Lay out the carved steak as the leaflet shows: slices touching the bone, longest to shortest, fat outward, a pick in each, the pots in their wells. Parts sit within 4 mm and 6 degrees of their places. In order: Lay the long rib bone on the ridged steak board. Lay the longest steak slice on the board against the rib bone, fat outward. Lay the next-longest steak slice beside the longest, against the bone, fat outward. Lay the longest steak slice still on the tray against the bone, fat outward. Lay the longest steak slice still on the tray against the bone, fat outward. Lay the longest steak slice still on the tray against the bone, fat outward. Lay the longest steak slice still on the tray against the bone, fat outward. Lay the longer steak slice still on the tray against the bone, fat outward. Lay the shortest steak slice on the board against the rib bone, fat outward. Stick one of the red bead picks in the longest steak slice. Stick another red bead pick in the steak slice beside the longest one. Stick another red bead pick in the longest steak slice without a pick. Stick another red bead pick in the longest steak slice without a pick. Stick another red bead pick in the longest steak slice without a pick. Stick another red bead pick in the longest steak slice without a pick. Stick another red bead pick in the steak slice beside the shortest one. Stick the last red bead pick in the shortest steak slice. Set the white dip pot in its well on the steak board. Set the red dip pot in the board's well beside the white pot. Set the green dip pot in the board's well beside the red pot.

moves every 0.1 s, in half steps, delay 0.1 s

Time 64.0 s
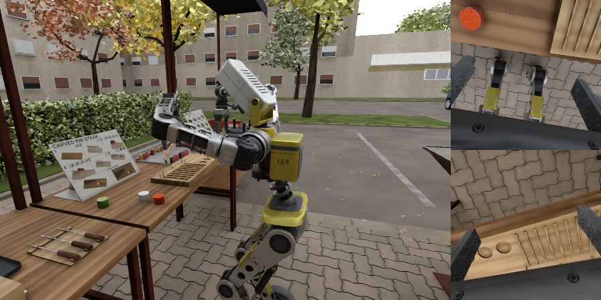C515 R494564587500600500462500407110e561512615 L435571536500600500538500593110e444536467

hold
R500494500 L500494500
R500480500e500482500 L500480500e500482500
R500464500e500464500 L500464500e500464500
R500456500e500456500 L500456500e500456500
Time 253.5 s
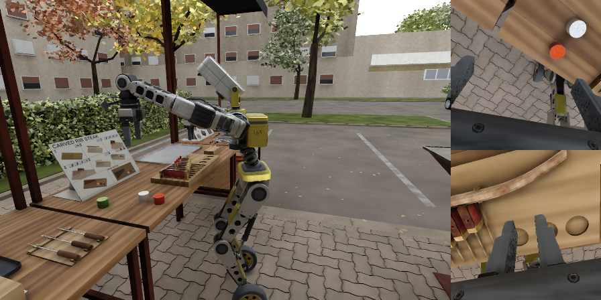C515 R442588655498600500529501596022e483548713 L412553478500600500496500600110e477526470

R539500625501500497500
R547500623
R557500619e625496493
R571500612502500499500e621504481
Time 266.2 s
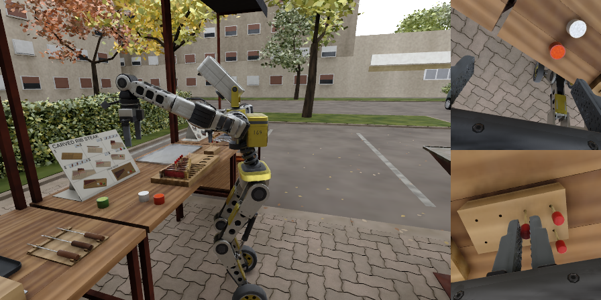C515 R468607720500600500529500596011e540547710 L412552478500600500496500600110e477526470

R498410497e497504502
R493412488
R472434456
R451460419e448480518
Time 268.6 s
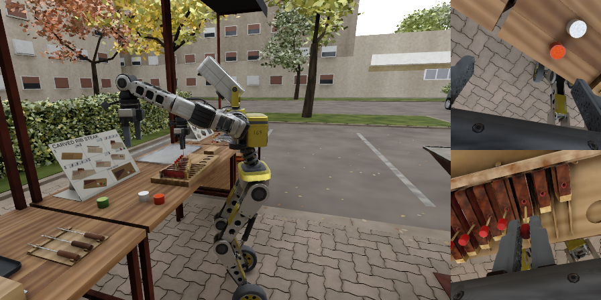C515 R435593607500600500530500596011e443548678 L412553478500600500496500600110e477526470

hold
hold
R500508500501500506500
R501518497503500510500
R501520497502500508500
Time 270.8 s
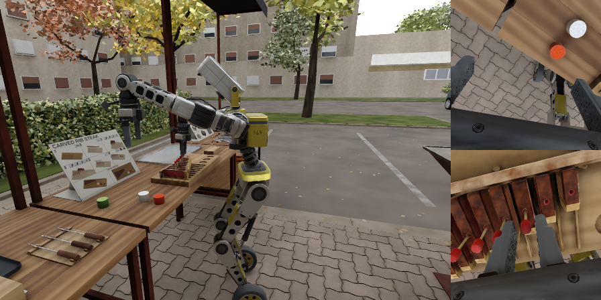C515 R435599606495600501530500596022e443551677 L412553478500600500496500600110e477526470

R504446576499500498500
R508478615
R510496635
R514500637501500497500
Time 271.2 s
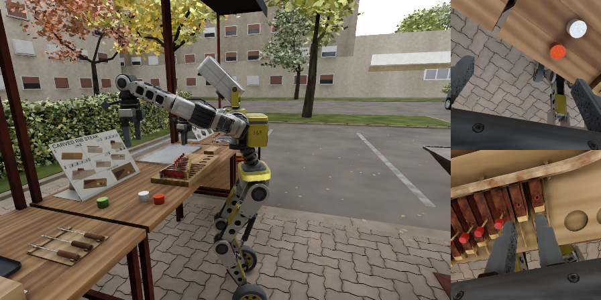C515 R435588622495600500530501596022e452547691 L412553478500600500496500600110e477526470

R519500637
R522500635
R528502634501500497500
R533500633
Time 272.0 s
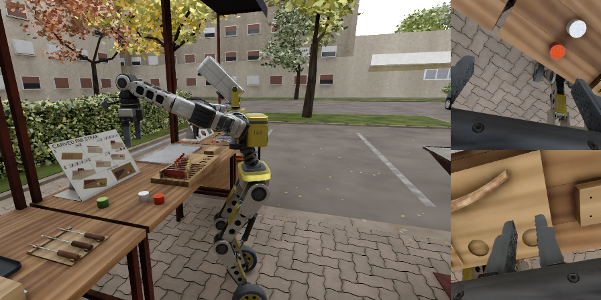C515 R447588680498600500530501596022e509546717 L412552478500600500496500600110e477526470

R556500625
R561502622501498497500
R561504619
R560514613
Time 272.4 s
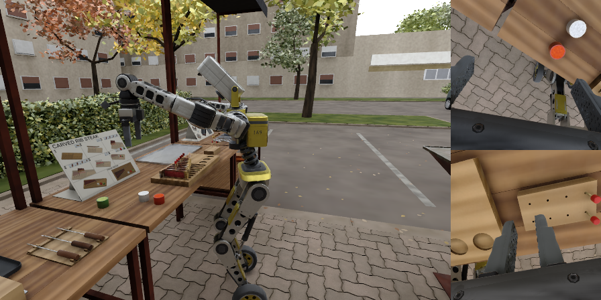C515 R459588707499600499529501596022e531546714 L412552478500600500496500600110e477526470

R552536590502500499500e541504483
R538556566
R519556537502500499500
R508544514
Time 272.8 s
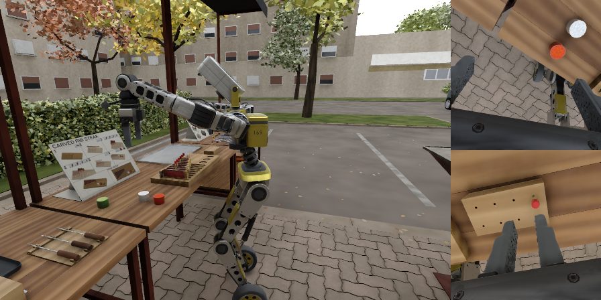C515 R471595727500600499529501596022e541546710 L412553478500600500496500600110e477527470

R501524502
hold
hold
hold
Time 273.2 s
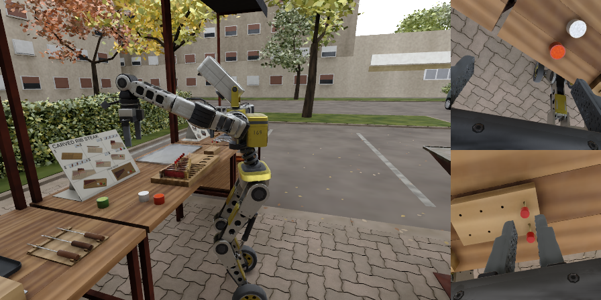C515 R472601728500600500529500596022e541546709 L412552478500600500496500600110e477526470

hold
R497514499
R497530499
R498540501
R498542501
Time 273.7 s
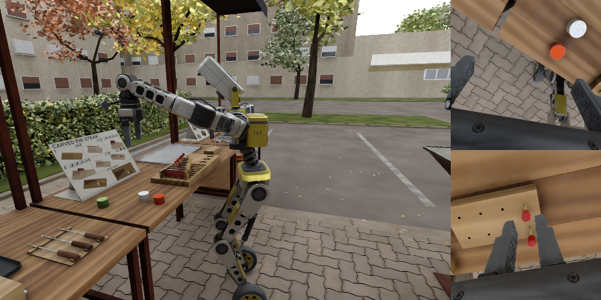C515 R471604728500600500529500596022e541546710 L412552478500600500496500600110e477526470

R500536500e497508502
R500526500
R500514500
hold
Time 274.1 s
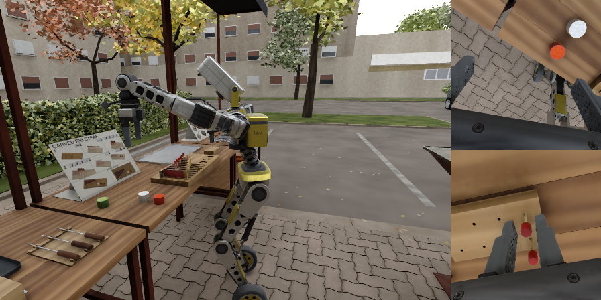C515 R471612728500600500529500596022e540547710 L412553478500600500496500600110e477527470

hold
hold
R500500500500500500494
hold
R500500500500500500495
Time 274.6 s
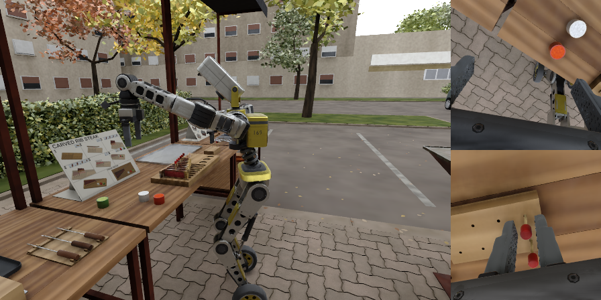C515 R471613728500600500529500596015e540547710 L412552478500600500496500600110e477527470

hold
R500500500500500500497
hold
R500490500500500500497
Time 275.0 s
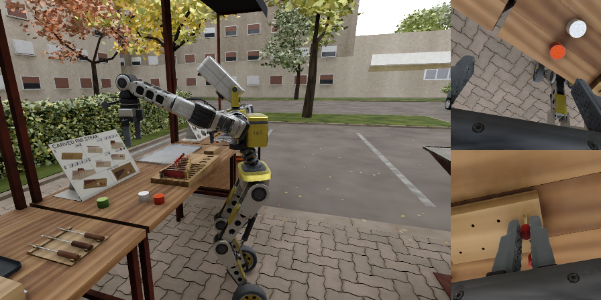C515 R471613728500600500529500596011e540547710 L412552478500600500496500600110e477527470

R500474500500500500497
R501452502500500500497
R500428500500500500497
R499414498500500500504e500500500
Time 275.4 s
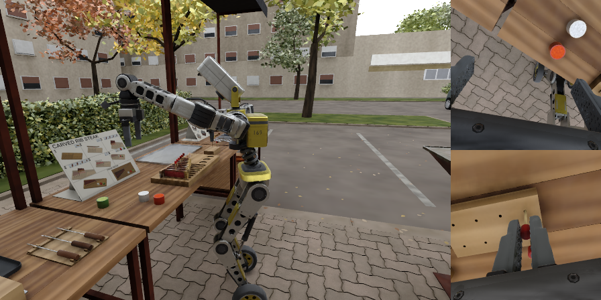C515 R471607729500600500529500596011e541546710 L412553478500600500496500600110e477527470

R499408494e492502502
R488420470
R472448431e477480508
R458474399
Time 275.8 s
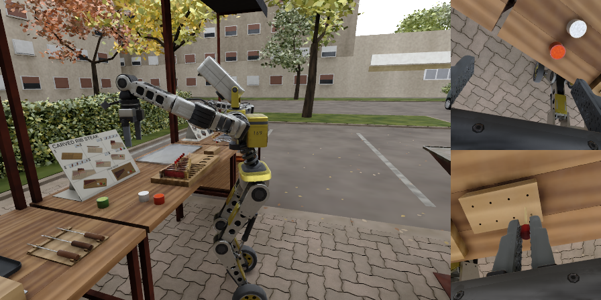C515 R470589726499600500529500596011e540546710 L412553478500600500496500600110e477527470

R452492384
R450498381
R452500380
R452500380
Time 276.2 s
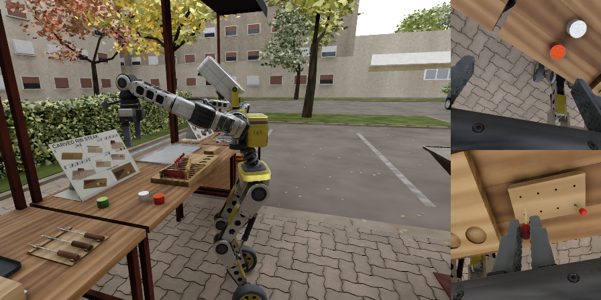C515 R460585703500600501529499596011e531543714 L412553478500600500496500600110e477527470

R451502378
R451502378
R454500379
R458500379e360516481 Le500498500
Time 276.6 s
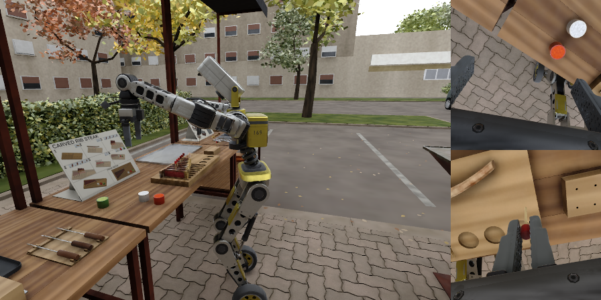C515 R450585676500600500529500596011e508545717 L412552478500600500496500600110e477527470

R462500377e358510466
R463500376e360504449
R470502375
R474500374
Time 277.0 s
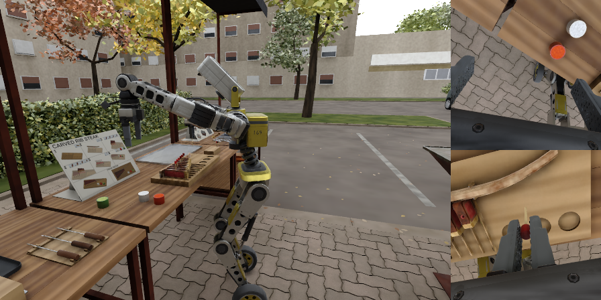C515 R441585650500600500529500596011e477548710 L412552478500600500496500600110e477526470

R478500374e386494411
R482508384e413488412
R486524404
R491536436
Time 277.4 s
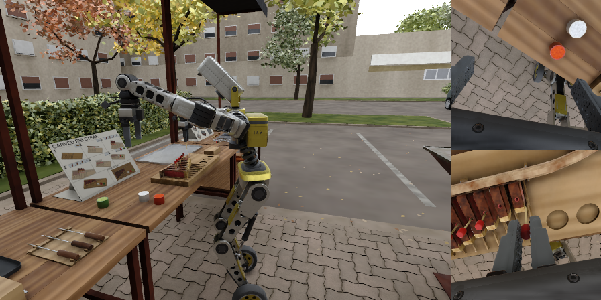C515 R437586623500600501529499596011e452547692 L412553478500600500496500600110e478526470

R495538471
R498530492
hold
hold
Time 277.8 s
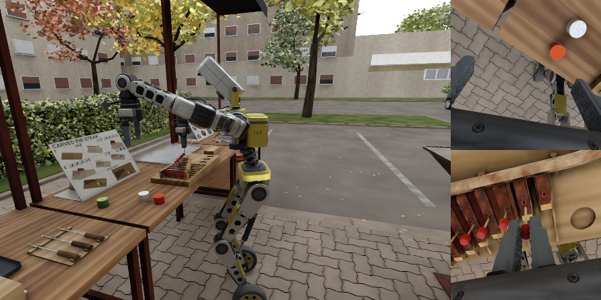C515 R435593615500600500529500596011e447550685 L412552478500600500496500600110e477526470

R500500500
hold
R502504499501500502500
R502512496501500506500
R500518496502500508500
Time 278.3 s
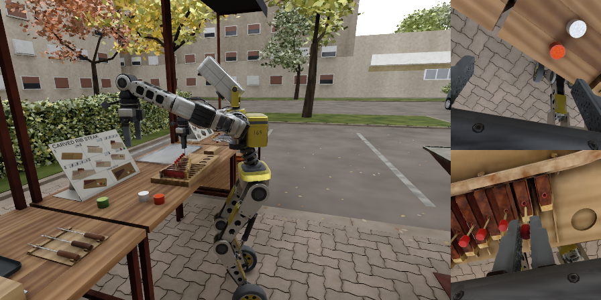C515 R435594615499600500529500596011e447551685 L412552478500600500496500600110e477526470

R499520498
R500520500
R501524502
R500526500
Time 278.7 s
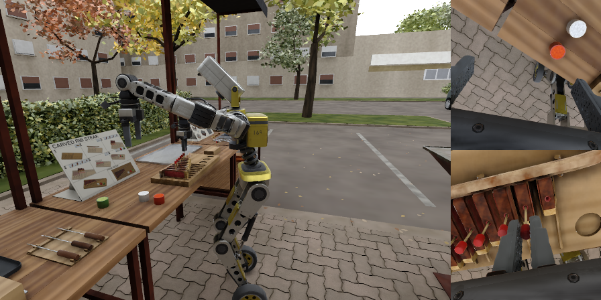C515 R435598614496600501529500596011e447552684 L412553478500600500496500600110e477526470

R500528500
R500522500
hold
hold
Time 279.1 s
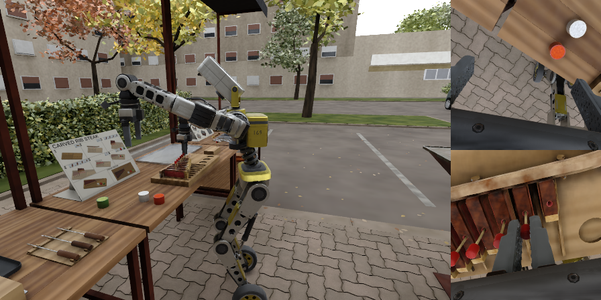C515 R435603614496600501529500596011e448555685 L412553478500600500496500600110e477526470

hold
R500500500
R500500500500500500511
hold
hold
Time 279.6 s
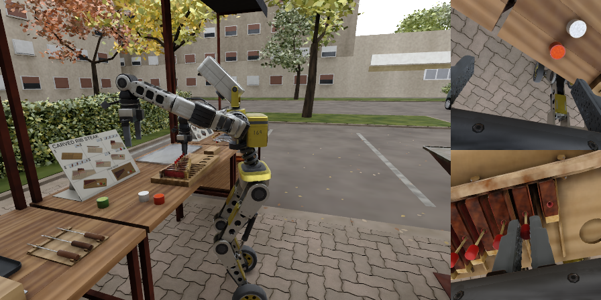C515 R435604614496600501529500596022e448555685 L412552478500600500496500600110e477526470

hold
R500490500
R500472500
R499450505
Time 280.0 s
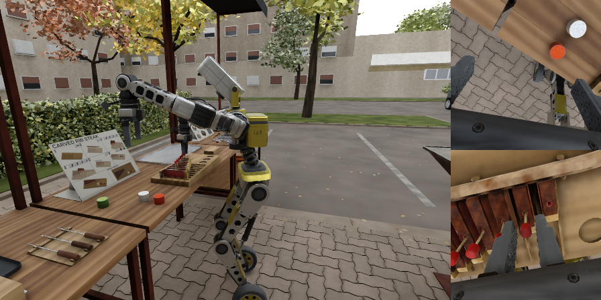C515 R435602614496600501529500596022e448555685 L412553478500600500496500600110e477526470

R500428516
R502432547
R504460592
R504486624
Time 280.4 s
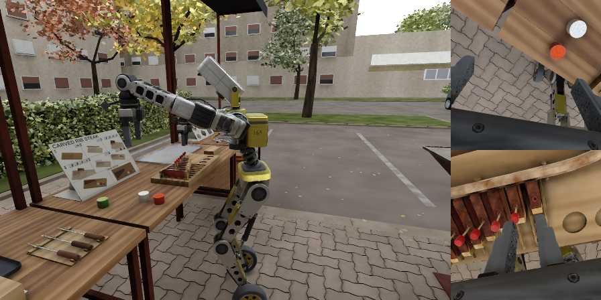C515 R436589621496600501529500596022e450549688 L412553478500600500496500600110e477526470

R509498633499500498500
R516500632501500497500
R520500631501500497500
R528502629
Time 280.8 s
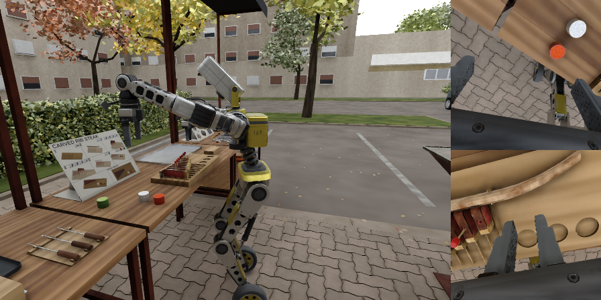C515 R438588650497600500529501596022e473549708 L412553478500600500496500600110e477526470

R536502627
R544500625501500497500
R550498623
R557500619e625490497
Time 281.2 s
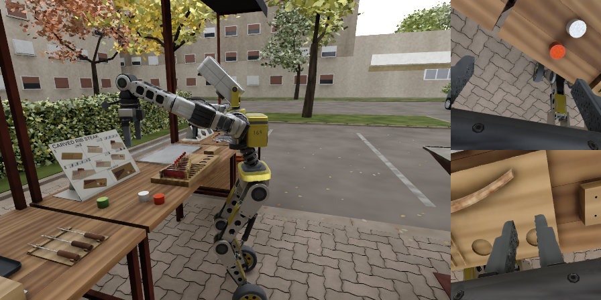C515 R446588677498600500529501596022e503547717 L412553478500600500496500600110e477526470

R565500617e618498485
R571500612
R576500609501500497500
R580504604
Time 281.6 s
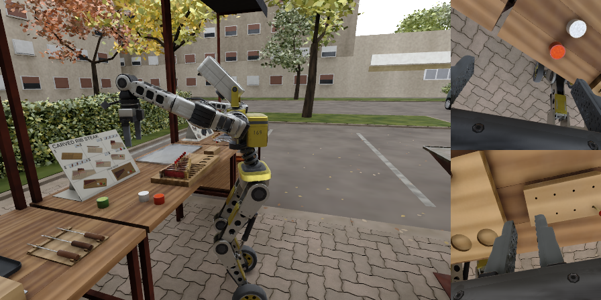C515 R461588702498600500529501596022e530545714 L412553478500600500496500600110e477526470

R584508597e579504464
R575524582
R556548562
R535558540501500497500
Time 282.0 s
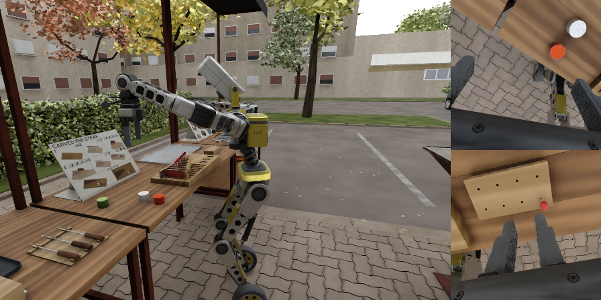C515 R478592722499600500529501596022e547545706 L412552478500600500496500600110e477526470

R517550518
R505532504
R501514502
hold
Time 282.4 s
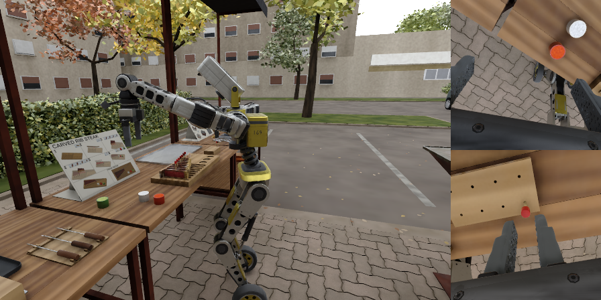C515 R481601725500600500529500596022e550545704 L412552478500600500496500600110e477526470

hold
hold
R497514499
R497530499e501510502
R498540501
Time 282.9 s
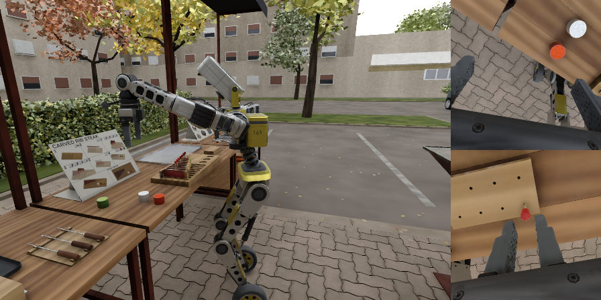C515 R481603725500600500529500596022e550545704 L412552478500600500496500600110e477526470

R498540501
R500536500
R500526500
R500514500
